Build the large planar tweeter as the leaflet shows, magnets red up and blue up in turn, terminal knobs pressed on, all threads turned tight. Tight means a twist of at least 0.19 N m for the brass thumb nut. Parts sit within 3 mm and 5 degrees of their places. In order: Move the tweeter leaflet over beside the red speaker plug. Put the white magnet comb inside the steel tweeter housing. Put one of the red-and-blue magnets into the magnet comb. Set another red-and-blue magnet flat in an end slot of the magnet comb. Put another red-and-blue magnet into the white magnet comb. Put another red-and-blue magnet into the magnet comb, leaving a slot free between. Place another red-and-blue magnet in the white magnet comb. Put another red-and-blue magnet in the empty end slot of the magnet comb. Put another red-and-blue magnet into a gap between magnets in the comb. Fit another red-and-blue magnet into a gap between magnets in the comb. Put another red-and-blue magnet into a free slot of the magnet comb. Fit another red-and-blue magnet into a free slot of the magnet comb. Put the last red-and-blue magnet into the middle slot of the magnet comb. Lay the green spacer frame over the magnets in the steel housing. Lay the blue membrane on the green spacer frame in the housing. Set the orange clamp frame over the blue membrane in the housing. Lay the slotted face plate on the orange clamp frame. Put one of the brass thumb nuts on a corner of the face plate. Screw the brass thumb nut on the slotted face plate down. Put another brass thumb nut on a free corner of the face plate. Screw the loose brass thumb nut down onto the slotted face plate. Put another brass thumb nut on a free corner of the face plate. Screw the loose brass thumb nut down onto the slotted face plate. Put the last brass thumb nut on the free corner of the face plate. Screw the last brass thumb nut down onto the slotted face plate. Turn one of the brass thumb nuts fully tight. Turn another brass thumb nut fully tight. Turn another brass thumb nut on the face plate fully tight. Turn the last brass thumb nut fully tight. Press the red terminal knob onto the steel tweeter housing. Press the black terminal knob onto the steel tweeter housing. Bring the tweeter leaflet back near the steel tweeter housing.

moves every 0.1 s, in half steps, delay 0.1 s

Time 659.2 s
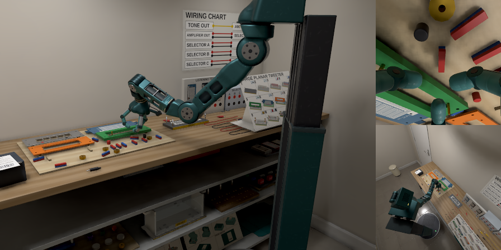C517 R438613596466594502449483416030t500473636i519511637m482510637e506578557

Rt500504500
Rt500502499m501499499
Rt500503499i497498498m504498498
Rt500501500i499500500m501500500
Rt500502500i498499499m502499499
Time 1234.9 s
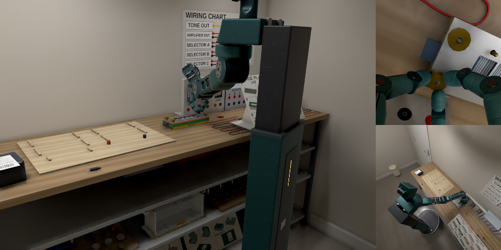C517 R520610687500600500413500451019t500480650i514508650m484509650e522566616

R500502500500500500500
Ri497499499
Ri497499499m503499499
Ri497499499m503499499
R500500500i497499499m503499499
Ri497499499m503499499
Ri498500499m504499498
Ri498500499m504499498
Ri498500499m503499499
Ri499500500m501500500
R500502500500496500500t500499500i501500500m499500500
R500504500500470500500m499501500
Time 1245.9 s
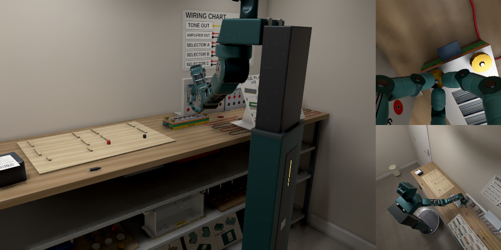C517 R520609687500600500457500410011t500486648i512507649m488507649e526576612

R501510502499572498500t500508496i484491490m515491490
R501512502499572498500m516491490
R501512502499572498500t500510495i483490489m517490489
R501512502499554498500t500510494i482489488m518490488
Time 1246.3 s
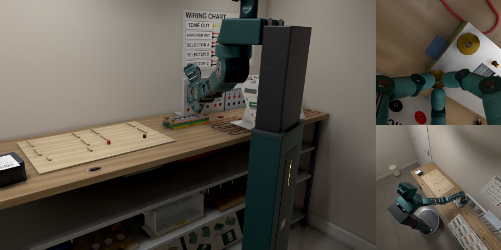C517 R520609687499600500419500442011t500486648i512507649m488507649e522568616

R501512502499528498500t500511494i481489487m518489487
hold
Rt500513493i479488486m520488486
R499502503500500500500t500514492i478487484m521488485
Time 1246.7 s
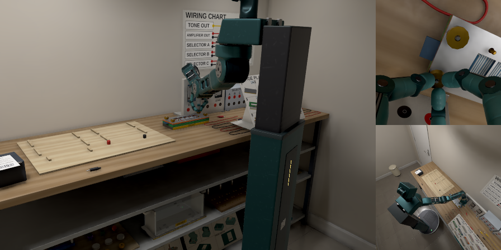C517 R520609687500600500413500451011t500486648i512507649m488507649e522565617

hold
Rt500515491i477487482m522487483
Rt500516491i476486482m523487482
Rt500517490i475486481m524486481
R498502501500500500500i474485480
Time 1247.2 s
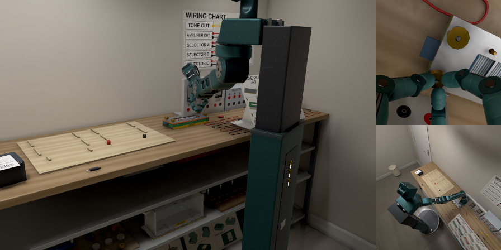C517 R520609687500600500413500450011t500486648i512507649m488507649e522566616

Rt500518489i473485479m526485479
hold
Rt500519488i472484477m527484478
Ri473484478m526485478
Rt500510494i483490488m517490488
Rt500496501i500500499m500500499
Rt500488504i510506503m490506503
Rt500487505i512507504m488507504
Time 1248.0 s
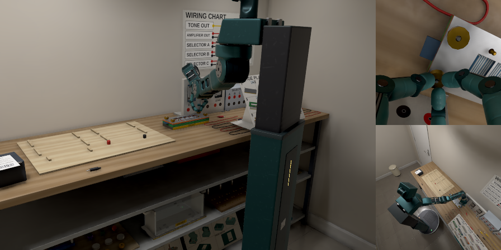C517 R520609687499600500414499449012t500485648i512507649m488507649e522566616

R501502502t500486505
R503500501t500495502i504502502m496502502
Rt500500499i501500500
Rt500502499
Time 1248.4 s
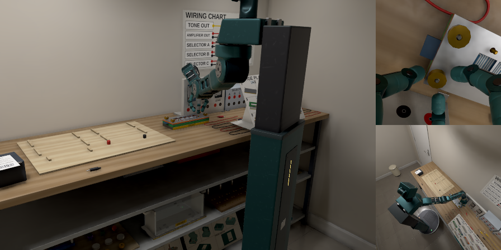C517 R519609688499600500414500450038t500472653i523513653m477513653e522566616

hold
Rt500501500
hold
hold
R500502500500504500500
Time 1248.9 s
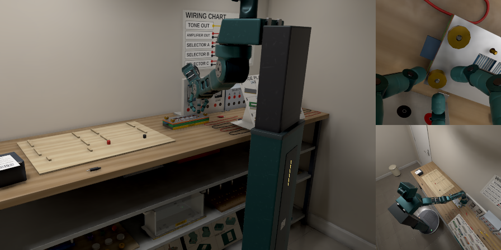C517 R520609687499600500414500450036t500474652i523513652m477513653e522566616

R500502500499506498500
hold
hold
hold
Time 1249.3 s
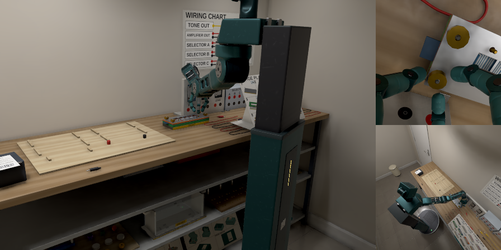C517 R520610688500600499412500452036t500474652i523513652m477513653e521564617

R502504499501478502500t500499500i501501500m499501499
R504506499501456502500
R504506499500448500500
R501502502500448500500
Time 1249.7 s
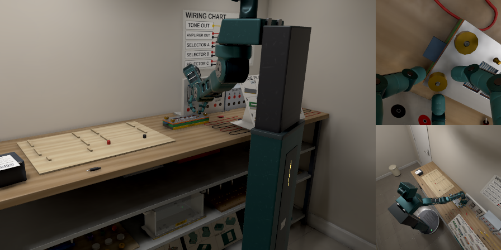C517 R520611687500600500427500431038t500473652i524514652m477514652e524571614

R500502500500450500500
R500500500500450500500
R500500500500448500500
R500500500501448502500
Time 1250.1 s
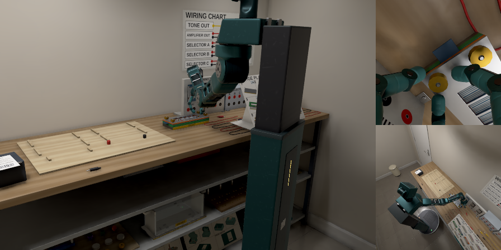C517 R520611688500600499459500409038t500473652i524514652m476514652e526577612

R500502500501450502500
R500500500500452500500t500502500i498499500m502499500
R500500500500470500500t500505498i493496497m506496498
Rt500501500i498499500m501500500
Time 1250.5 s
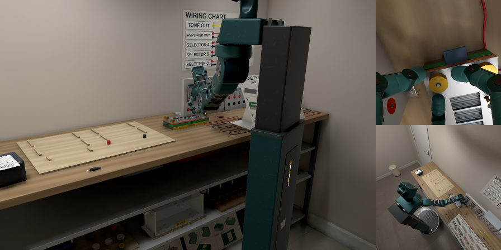C517 R520611688500600500490500400033t500475652i522512652m478513652e529579611

Rt500506498i493496497m507496497
Rt500498501i502501501m498501501
Rt500498501
Ri504502502
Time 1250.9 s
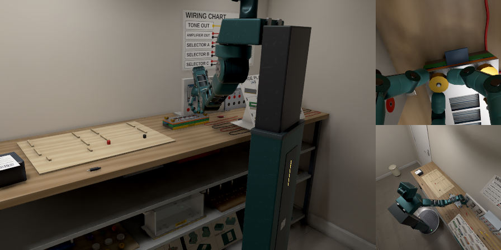C517 R520611688500600500490500400031t500476652i520512651m480512651e530580611

hold
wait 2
R501500497t500502500i498499500m502499500
Rt500508500i493496500m506496500
Rt500504500i497499500m503498500
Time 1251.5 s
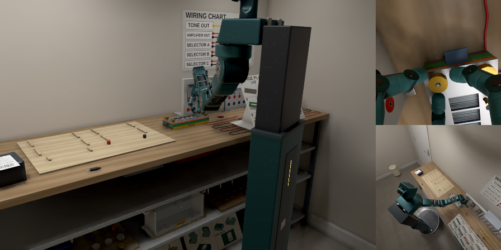C517 R520611687500600500490500400029t500478652i520511653m480512652e530580610

Rt500509496i488493494m511494495
Rt500519490i476486485m523487486
R500500500t500527484i468482476m531482477
Rt500521489i475486483m525486483
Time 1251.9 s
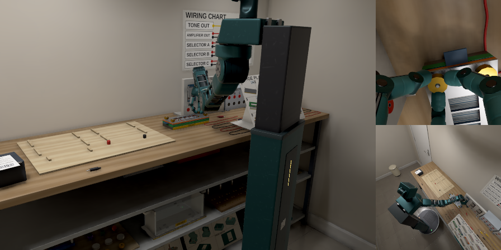C517 R520611687500600500490500400017t500483651i514508650m485509650e530580610

Rt500519489
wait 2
R499498498500520500500
R499498498500540500500
R497498499500548500500t500521488i475486482m527484481
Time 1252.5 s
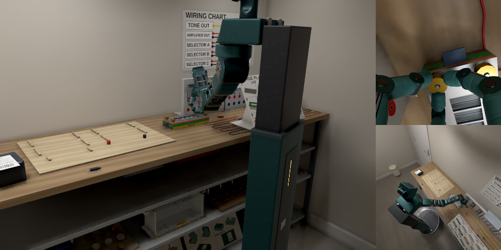C517 R520611687500600500476500403017t500483651i514508650m485509650e528579611

R498498501500550500500t500524486i471484478m530482477
R498498501502552499500t500527483i469482474m532481474
R501498502502552499500t500529482i467481473m532481473
R502498503500552500500t500530481
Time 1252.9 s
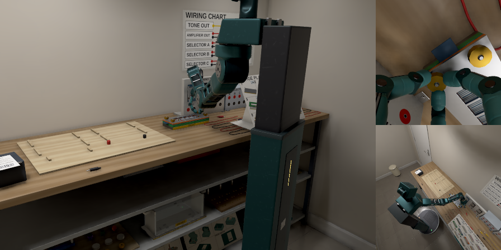C517 R520611687500600500443500418016t500481651i513508650m487508650e525576612

R504498502499554498500i468481473m530482474
R504498502499554498500
R503498498499550498500
R501498494500532500500t500526483i465479471m530482475
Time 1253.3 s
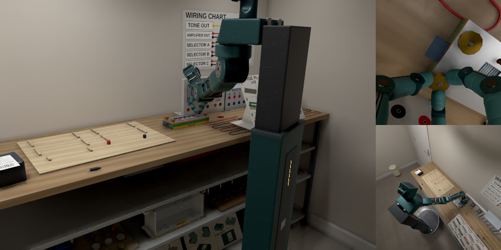C517 R520611688500600500417500444017t500484650i516509651m487508649e522568616

hold
Ri464479469m532481473
R499500498i466480471m534480472
Rt500520489i473484480m528484480
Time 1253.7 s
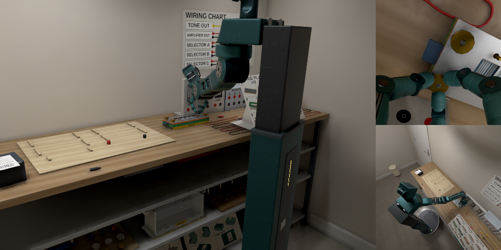C517 R521611688500600500414500448016t500485650i514508650m484509650e522567616

Rt500507497i490494495m510494495
Rt500499500i501500500m500500501
Rt500499500m499500500
Rt500499500i501501500m499500500
Rt500499499i501501499m499501499
Rt500498499i502501499m498501499
Rt500498499
